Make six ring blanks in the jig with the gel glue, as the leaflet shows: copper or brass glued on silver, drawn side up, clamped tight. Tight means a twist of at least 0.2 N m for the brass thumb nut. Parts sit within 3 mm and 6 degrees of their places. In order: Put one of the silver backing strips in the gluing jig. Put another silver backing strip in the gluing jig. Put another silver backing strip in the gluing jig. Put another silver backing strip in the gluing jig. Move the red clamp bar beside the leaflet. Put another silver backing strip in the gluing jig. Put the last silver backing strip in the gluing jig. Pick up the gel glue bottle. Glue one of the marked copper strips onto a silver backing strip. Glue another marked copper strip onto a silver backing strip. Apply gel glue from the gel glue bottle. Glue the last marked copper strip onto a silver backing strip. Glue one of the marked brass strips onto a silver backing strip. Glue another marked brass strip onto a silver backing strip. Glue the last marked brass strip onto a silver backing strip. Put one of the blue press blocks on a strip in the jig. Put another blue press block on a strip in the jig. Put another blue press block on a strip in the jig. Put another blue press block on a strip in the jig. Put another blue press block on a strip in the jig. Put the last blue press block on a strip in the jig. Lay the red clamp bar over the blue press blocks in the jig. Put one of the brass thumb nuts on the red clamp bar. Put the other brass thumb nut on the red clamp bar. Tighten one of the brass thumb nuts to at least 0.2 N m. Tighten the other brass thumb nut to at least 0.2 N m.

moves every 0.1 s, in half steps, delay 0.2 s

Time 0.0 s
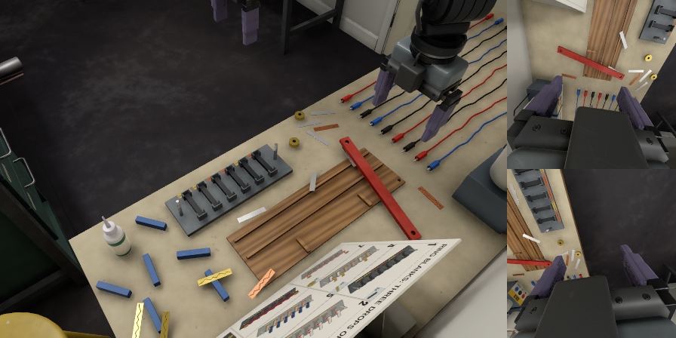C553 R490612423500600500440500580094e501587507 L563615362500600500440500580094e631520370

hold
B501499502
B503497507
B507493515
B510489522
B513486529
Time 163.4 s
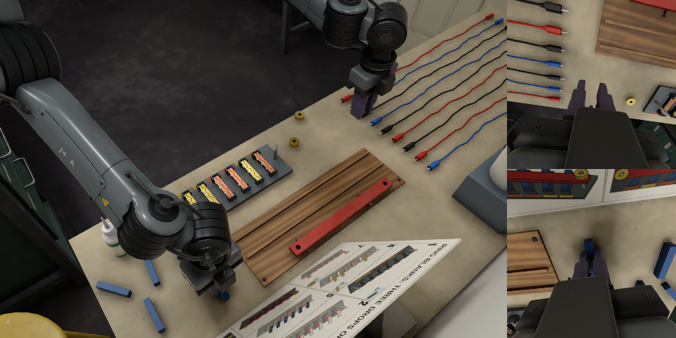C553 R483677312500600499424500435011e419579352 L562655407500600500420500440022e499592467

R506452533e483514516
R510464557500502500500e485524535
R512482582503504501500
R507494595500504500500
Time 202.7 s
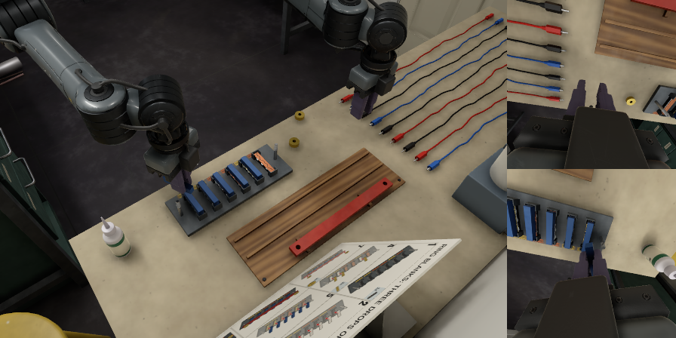C553 R469655358499600499448499414011e398594399 L562655407500600500420500440022e499592467

R593502557501524497500
R592506556499524498500
R589516553500524500500
R581532550502524499500
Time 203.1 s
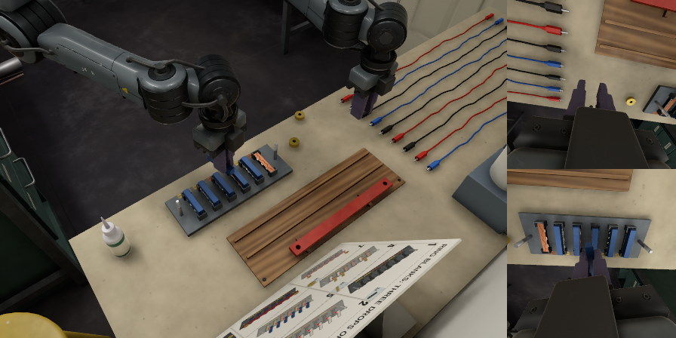C553 R490656371499600500433499426011e408593393 L562655407500600500420500440022e499592467

R566540541501520497500
R544538526499514498500e542490475
R524526516499508498500e526492484
Re509496496
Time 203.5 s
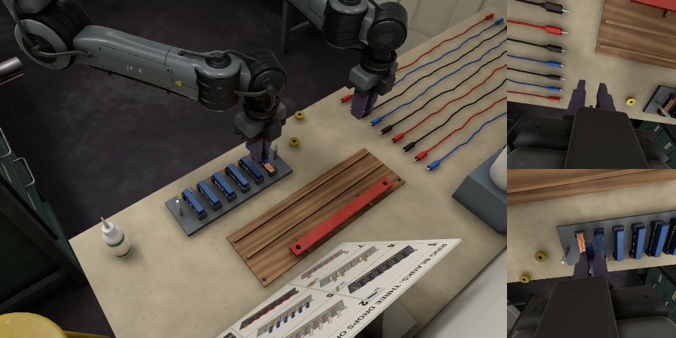C553 R506663381499600499422499438011e420591387 L562655407500600500420500440022e499592467

hold
hold
hold
R499512498
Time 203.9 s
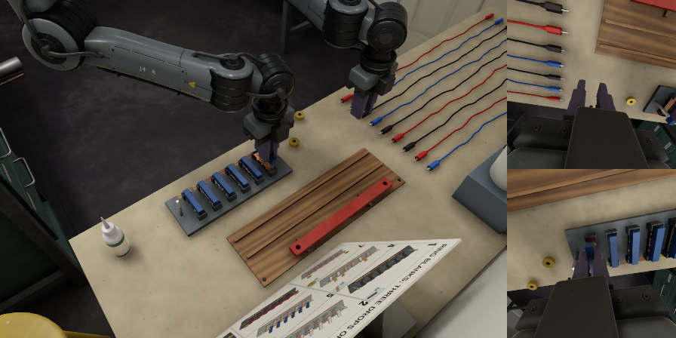C553 R508665382500600499420500440011e421590386 L562655407500600500420500440022e499592467

R497520497503500501500
R497520499
R500516500
R502514499
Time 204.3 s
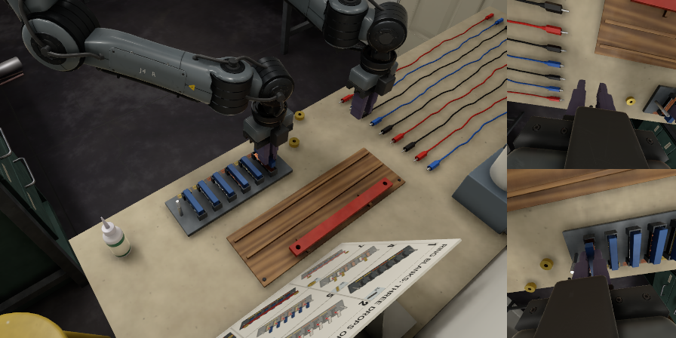C553 R507668382499600500420500440011e422590386 L562655407500600500420500440022e499592467

R500512500
R500506500
R500502500
hold
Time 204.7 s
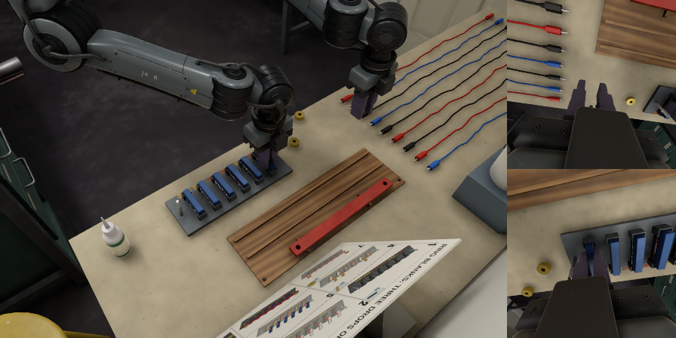C553 R507671382500600500420500440011e423590385 L562655407500600500420500440022e499592467

hold
R500502500500500500514 L500500500500500500512
R500502500500500500511
hold
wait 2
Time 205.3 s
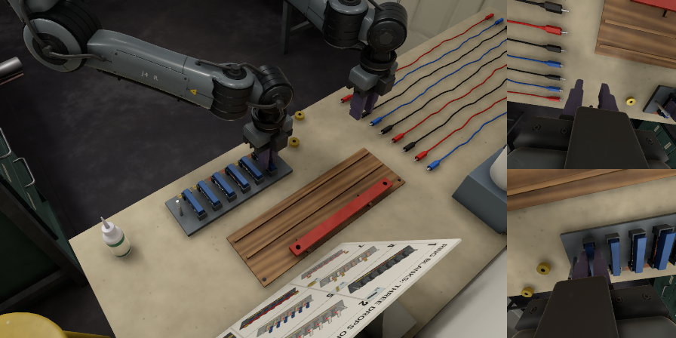C553 R507671382500600500420500440015e423590385 L562655407500600500420500440034e499592467

hold
R500492500 L500500496500506500500
R500478500 L501502488500514500500
R497458497 L504506474500526500500
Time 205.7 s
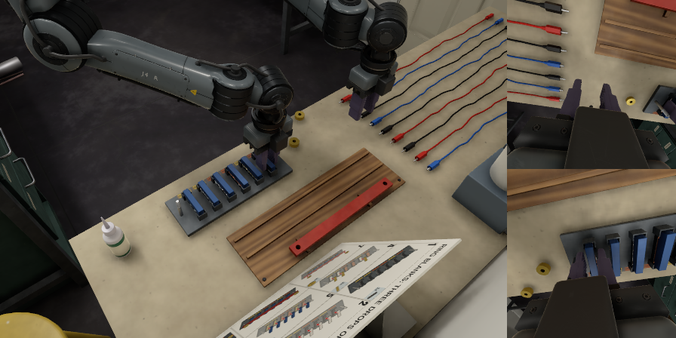C553 R507671382500600500420500440022e423590385 L562655407500600500419500441034e499592467

R489438490 L505508461500538500500
R471438474 L503508453500548500500
R449454453 L502510451500552500500
R433476438 L504510450500552500500
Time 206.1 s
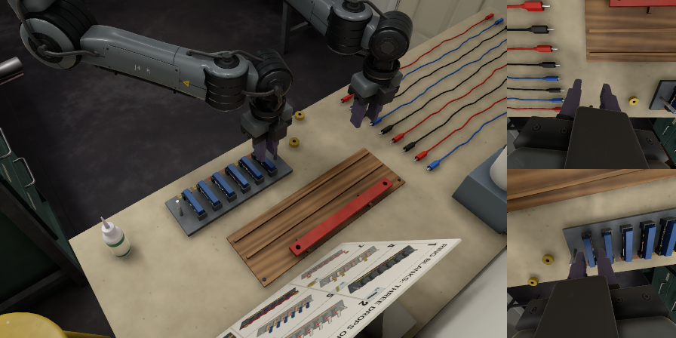C553 R505659379500600500420500440022e418592390 L563657399500600500406500465034e502593463

R428492431 L506510449500552500500
R425498430 L506510449500552500500
R425500430 L503510448498554501500
R425502430 L503510448498554501500
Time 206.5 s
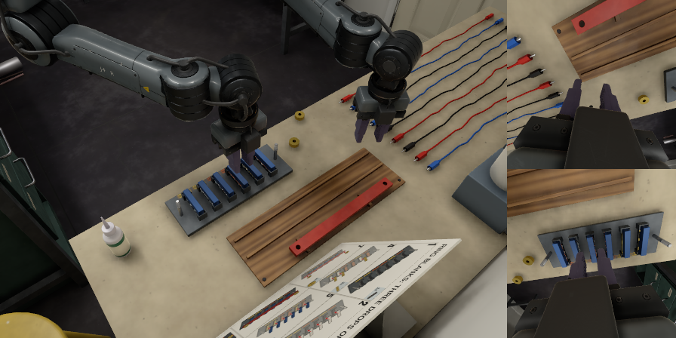C553 R489655365500600501420500439022e408593394 L564659388500600501400500505034e507593456

R426502432 L505510447499552498500
R426500432 L506510449499552498500
R426500432 L504510450500552500500
R426500432e498502501 L504510450500552500500
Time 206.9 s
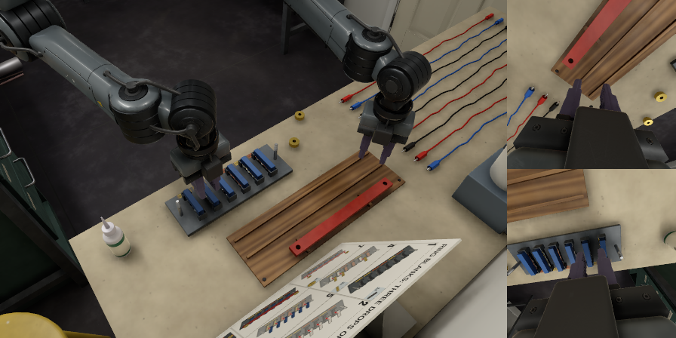C553 R473656349500600501420500440022e402594397 L565662376500600500411500545034e513593449

R427500429 L505510452500550500500
R427500429 L504508459498542501500
R428500431500502500500 L502506471498530501500
R426500432 L502504484500518500500
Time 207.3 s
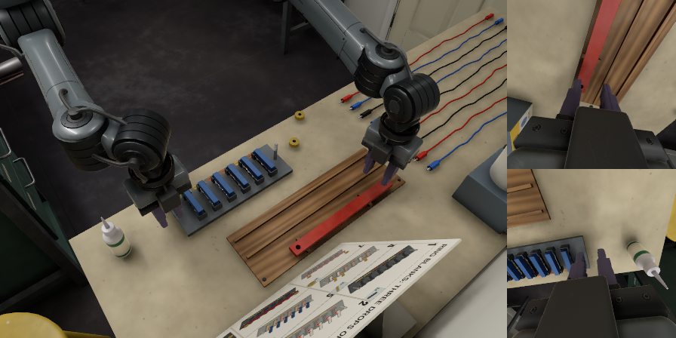C553 R457656333500600501420500439022e402594397 L566664366500600500433500574034e519592441

R426500432
R429500433
R429500433
R437500442
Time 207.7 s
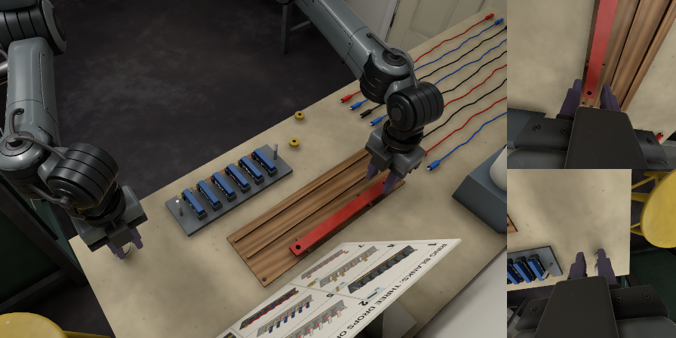C553 R441656318500600501420501440022e404594392 L567664364500600500440500580034e520592440

R455498457
R473500475
R489500490
hold
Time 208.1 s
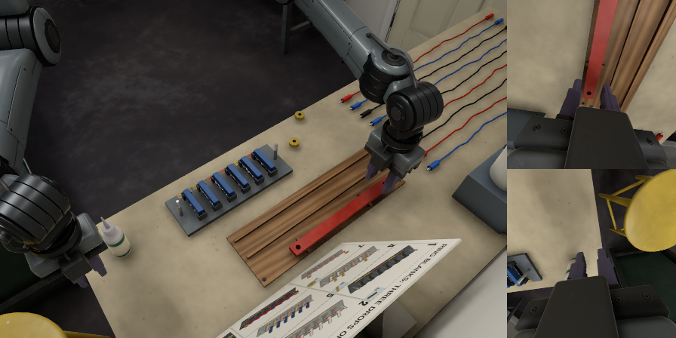C553 R430656308500600501420501440022e403593386 L567664364500600500439500580034e520592440

hold
hold
hold
R500500500 L486504489
L471506478
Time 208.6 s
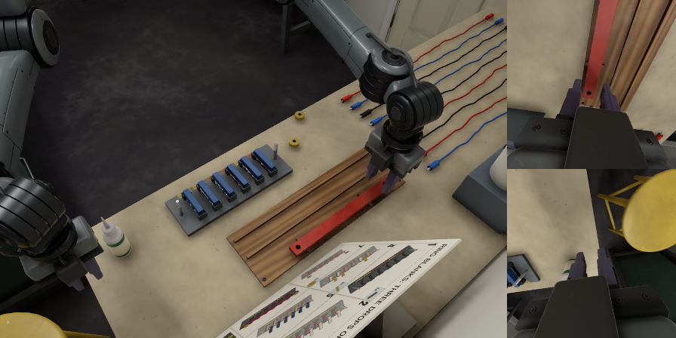C553 R430656308500600501420500440022e403593386 L567664364500600500439500580034e520592440

L455510467
L446512462
L442512458
L445516459
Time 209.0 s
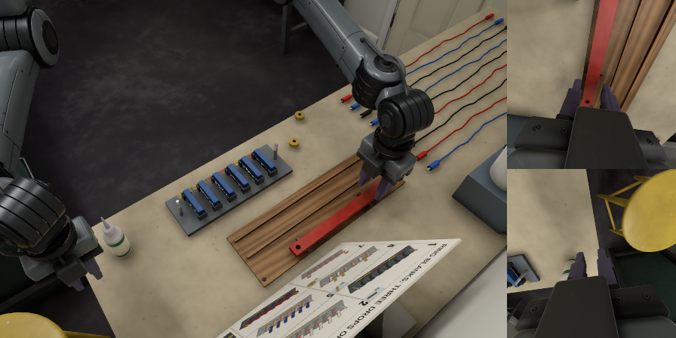C553 R430656308500600500420500440022e403593386 L559666358500600500439500579034e519591437

L456524469
L471532480
L485530491
L495520498
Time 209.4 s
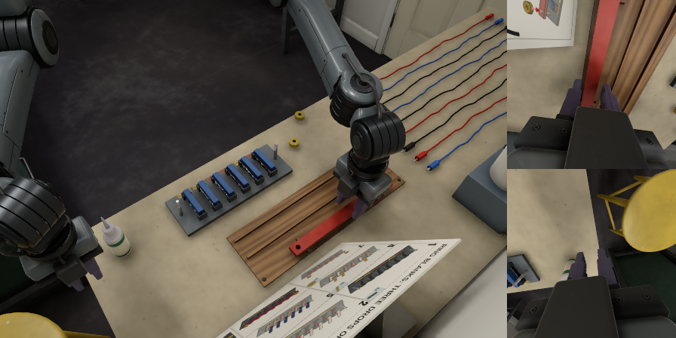C553 R430656308500600500420500440022e403593386 L549671351500600500439500579034e518590431

L500510500498502501500
hold
L500500500500500500500
hold
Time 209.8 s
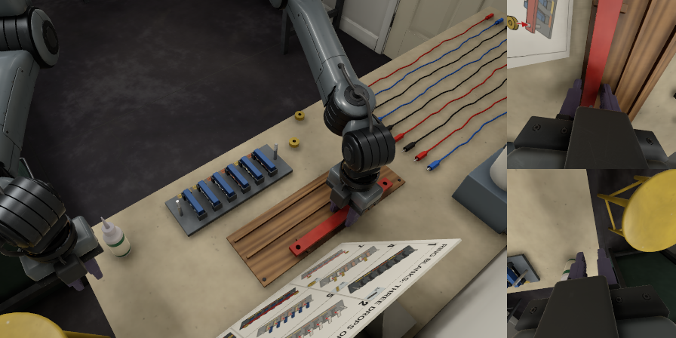C553 R430656308500600500420500440022e403593386 L548675350500600500440500580034e518590430

L500500500500500500466
hold
hold
hold
hold
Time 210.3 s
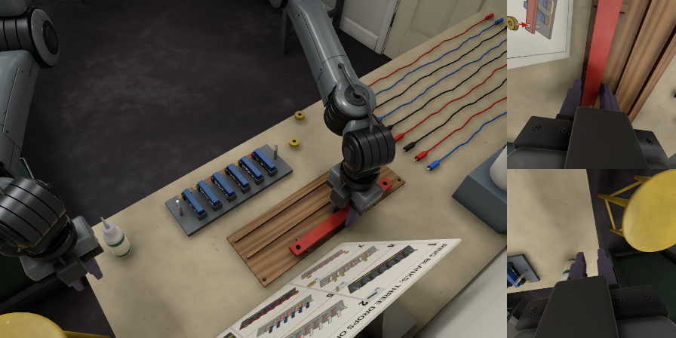C553 R430656308500600500420500440022e403593386 L548675350500600500440500580034e518590430

hold
L500498500
L496484502
L488470503
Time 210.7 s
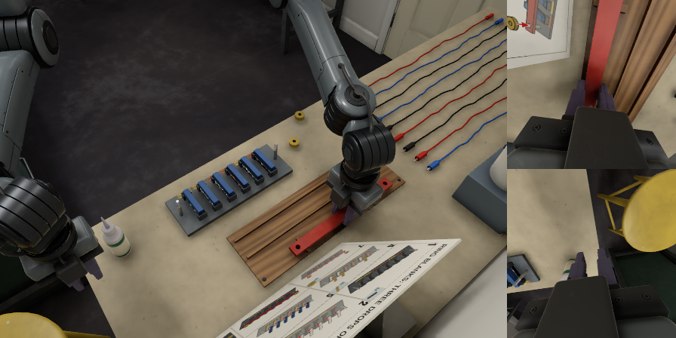C553 R430656308500600500420500440022e403593386 L548675350500600500440500580024e518590430

L465462509
L438462518
L422470526
L418476527
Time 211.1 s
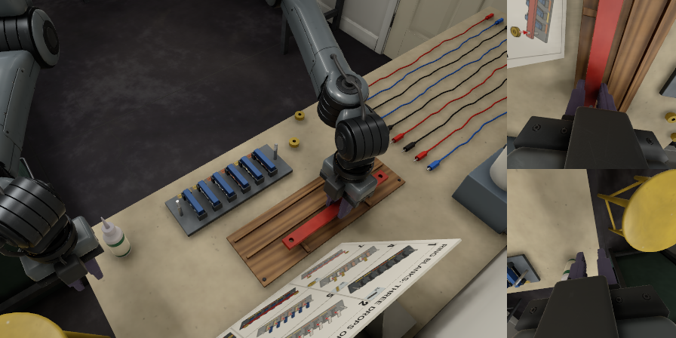C553 R430656308500600501420500440022e403593386 L540668352500600500440500580024e514592437

L416478528
L414478529
L414480529
L414480529
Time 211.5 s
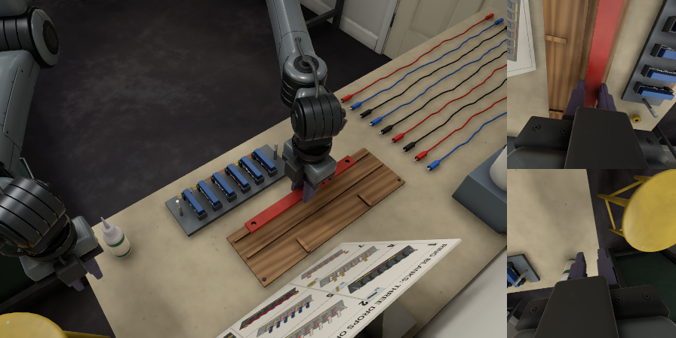C553 R430656308500600501420500440022e403593386 L521663359500600499440501580024e510593448

L414480529
L414480529
L414482529
L420484527
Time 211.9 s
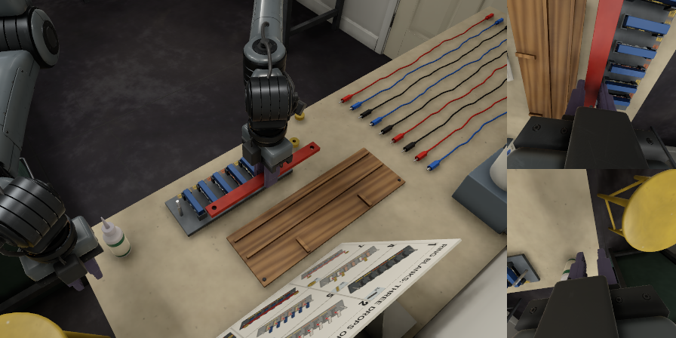C553 R430656308500600501420500440022e403593386 L501659365500600500440501580024e509594455

L439498520
L462512512
L483510505
hold
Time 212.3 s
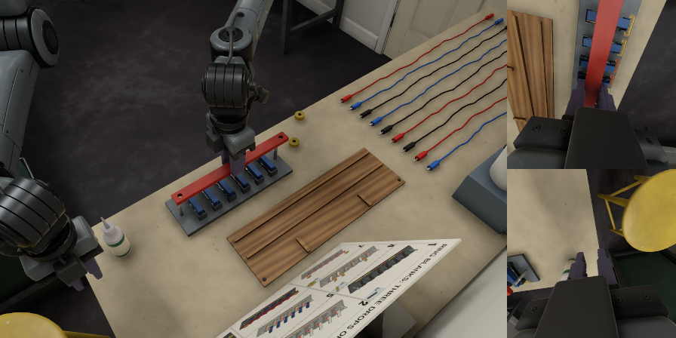C553 R430656308500600501420500440022e403593386 L488659369500600500440500580024e509594457

hold
hold
L501500497
L501504497
L501506497
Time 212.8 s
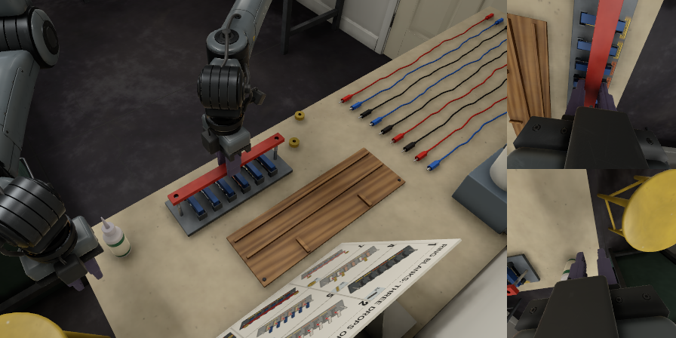C553 R430656308500600500420500440022e403593386 L487660370500600500440500580024e509594457

L500508500
L500508500
L500508500
L499508498
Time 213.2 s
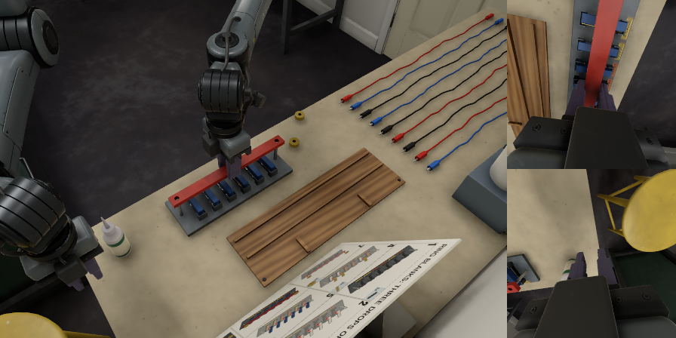C553 R430656308500600500420500440022e403593386 L487662369500600500440500580024e509594456

L500508500
L502508499e488500497
L502508499e488500497
L498508501500500500500e495500498
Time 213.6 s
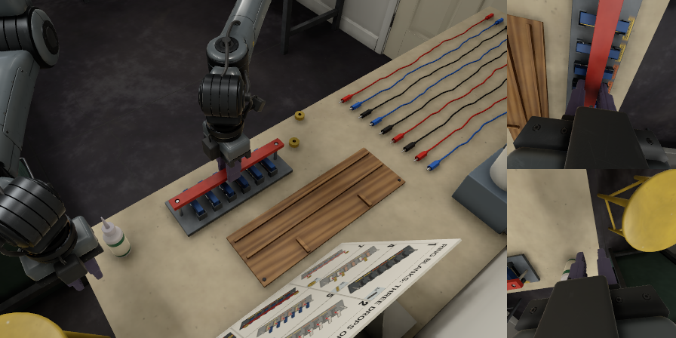C553 R430656308500600500420500440022e403593386 L487664369500600500440500580024e507594456

L500508500e499500498
L500508500e497500499
L501508497e497500499
Le499500498
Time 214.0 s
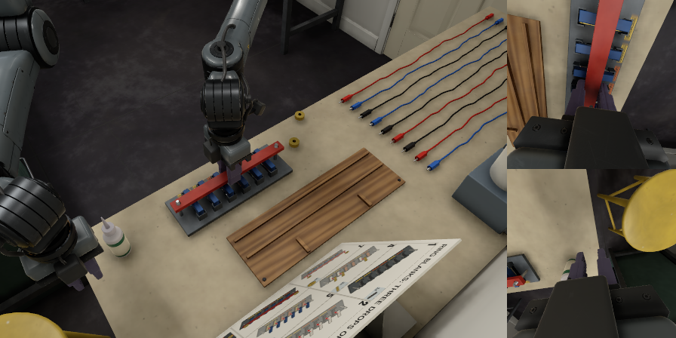C553 R430656308500600500420500440022e403593386 L487667369500600500440500580024e506594455

L500500500
hold
hold
hold
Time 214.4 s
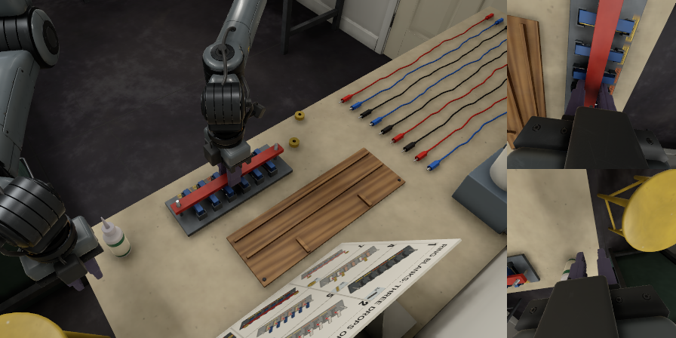C553 R430656308500600500420500440022e403593386 L487668369500600500440500580024e506594455

L500502500500500500514
L500502500500500500512
hold
hold
hold
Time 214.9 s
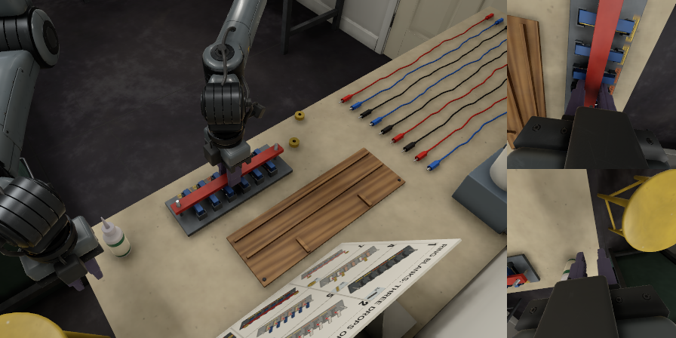C553 R430656308500600500420500440022e403593386 L487668369500600500440500580035e506594455

L500488500
L501472502
L506454504500490500500
L511442510500478500500
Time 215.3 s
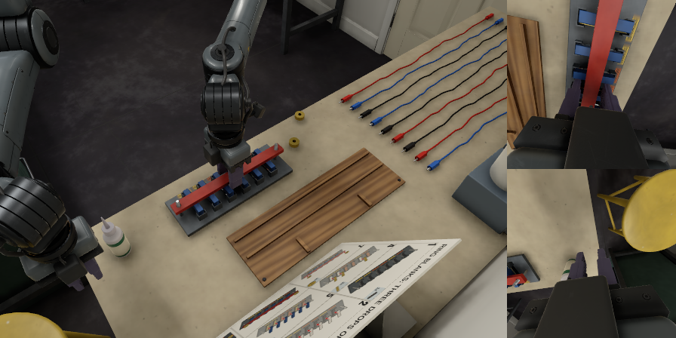C553 R430656308500600500420500440022e403593386 L487666369500600500440500580036e507594456

L531446526502464499500
L552458543503452501500
L565476554501446502500
L570492561500444500500
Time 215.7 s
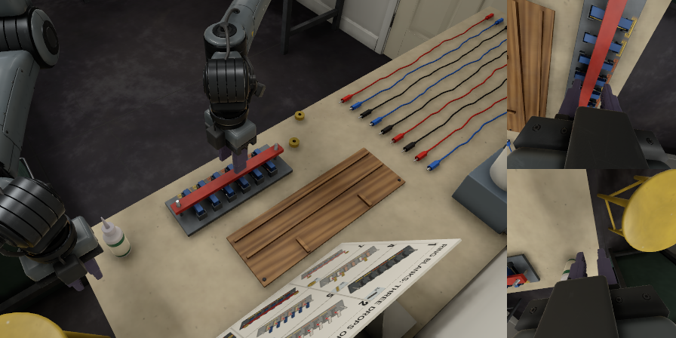C553 R430656308500600500420500440022e403593386 L492655373500600500425500566036e512593462

L573504562502442499500
L572508560502442499500
L569520557500444500500
L565536554499444498500
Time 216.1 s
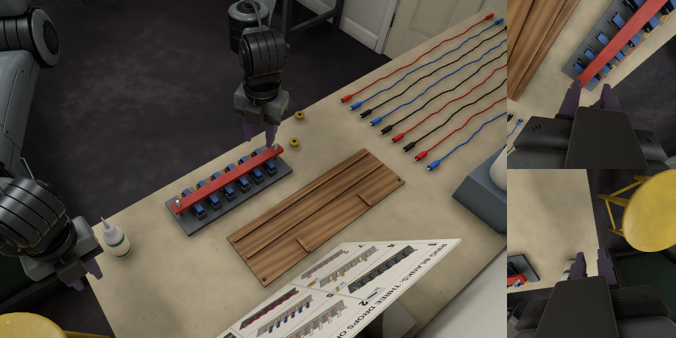C553 R430656308500600501420500440022e403593386 L508653387499600500404499527036e512591476

L555550546501448497500
L547556536502452499500
L532548528500464500500
L520534520499476498500
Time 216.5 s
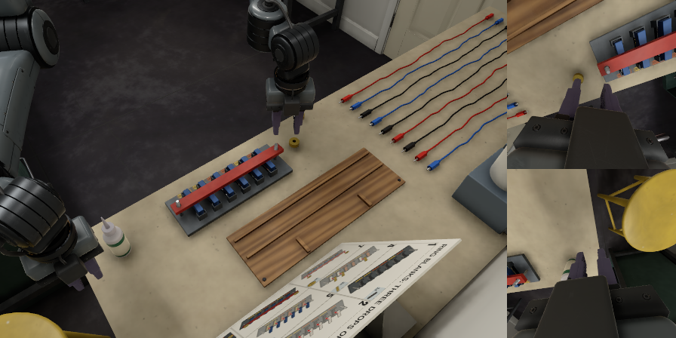C553 R430656308500600501420500440022e403593386 L521662398499600500401499486036e496589480

L511520510501488497500
hold
L502502499500500500500
L500500500
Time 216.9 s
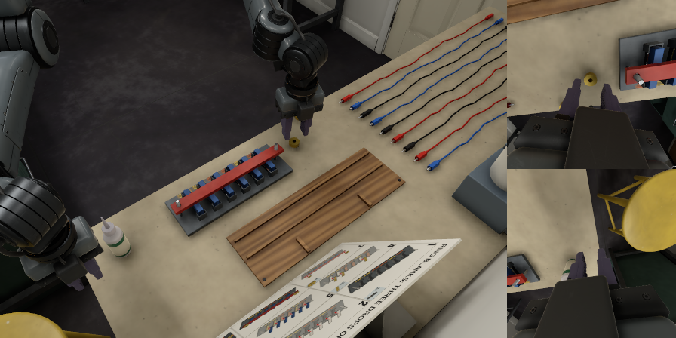C553 R430656308500600500420500440022e403593386 L525668402500600500404500471036e490588478

hold
hold
hold
L500512500500498500500
L500526500500496500500
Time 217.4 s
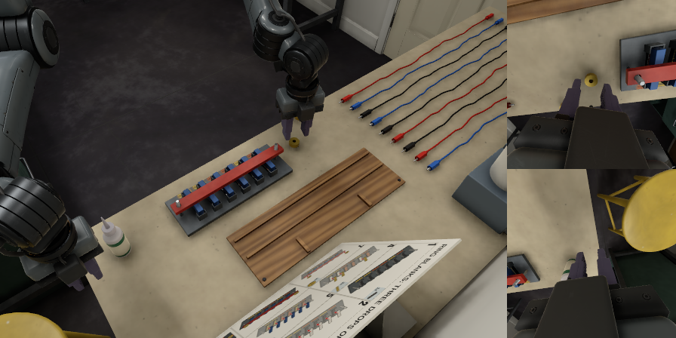C553 R430656308500600500420500440022e403593386 L525668402500600500404500471036e490588478

L497532499500496500500
L500532500
L500524500499498498500
L501516502
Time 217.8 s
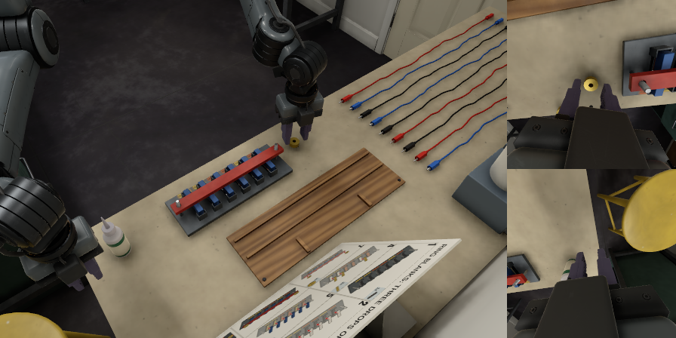C553 R430656308500600500420500440022e403593386 L525674402500600500405500468036e486588474

L500510500
hold
L500500500
hold
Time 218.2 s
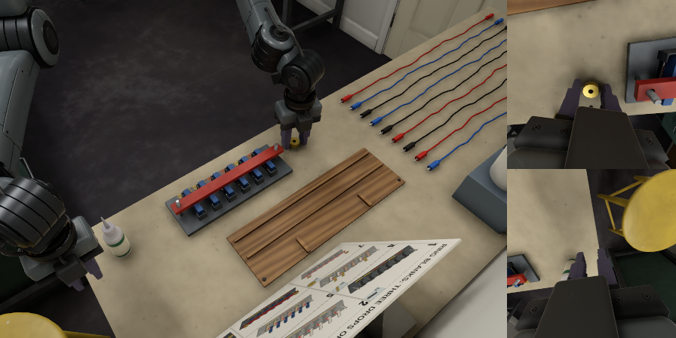C553 R430656308500600500420500440022e403593386 L525677402500600500405500468036e485588473

L501500502500500500464
hold
hold
hold
hold
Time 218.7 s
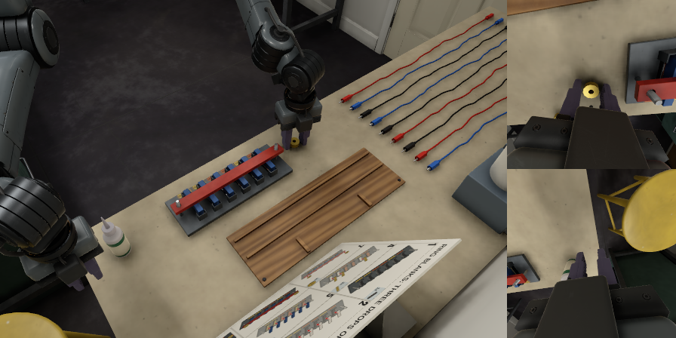C553 R430656308500600500420500440022e403593386 L525677402500600500405500468025e485588473

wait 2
Le513500510
Le530502524
Le539502529
L500500500e538502527
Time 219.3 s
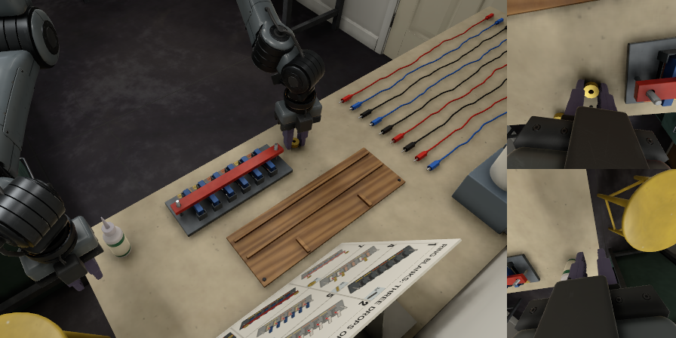C553 R430656308500600500420500440022e403593386 L525677402501600500405501468025e488588476

Le538500522
Le538500521
Le538500516
Le538500512
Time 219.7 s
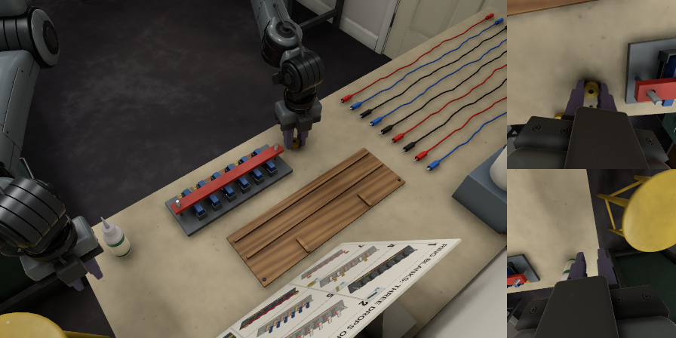C553 R430656308500600500420500440022e403593386 L525677402501600500405501468025e497588482

Le539500509
Le538500507
Le541500504
Le544500500
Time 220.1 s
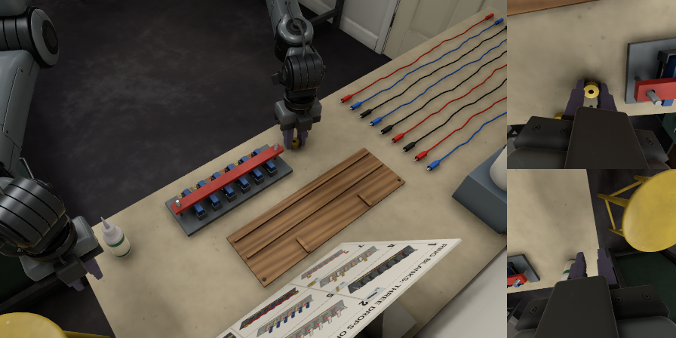C553 R430656308500600500420500440022e403593386 L525677402501600500405501468025e507588484

Le545500498
Le546498495
Le551496491
Le554496489
